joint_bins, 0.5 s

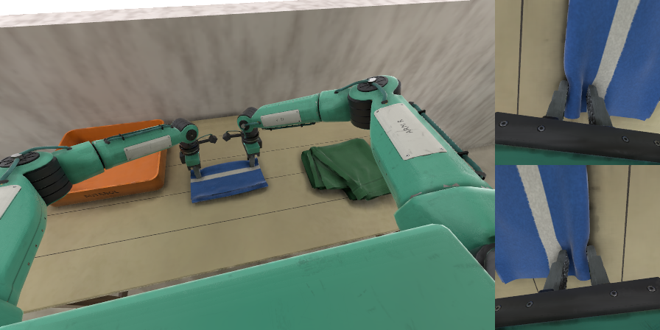R joints 86 23 -116 76 -81 67 -42, 630 -137 19, -14 -1 -99, 99 5 -14, 26. L joints 74 22 -96 76 85 -79 -32, 619 90 18, -15 -1 -99, -99 -6 15, 26. Torso joints 675. Base. Head -12 52. Camera 129 -16 659, 60 -13 -79, -21 -98 0

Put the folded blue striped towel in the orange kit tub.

129 129 128 132 128 128 130 29 128 129 128 131 128 128 130 28 128 128 128 128 128 128
